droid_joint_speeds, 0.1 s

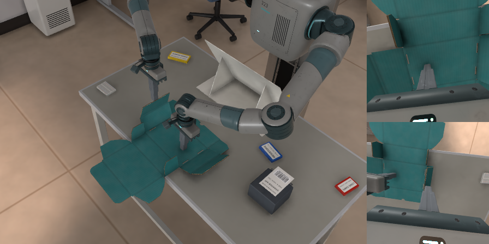R joints 93 38 -101 103 -89 78 -114, 606 -185 158, 1 4 -100, -3 -100 -4, 0. L joints 75 16 -96 85 -103 76 -110, 612 10 15, 0 -5 -100, -3 -100 5, 0. Torso joints 765. Base. Camera 1270 761 1285, -44 -50 -75, -76 65 1

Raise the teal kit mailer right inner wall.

[0.00, 0.00, 0.00, 0.00, 0.00, 0.00, 0.00, 1.00, 0.00, 0.00, 0.00, 0.00, 0.00, 0.00, 0.00, 1.00, 0.000, 0.000, 0.000, 0.00]
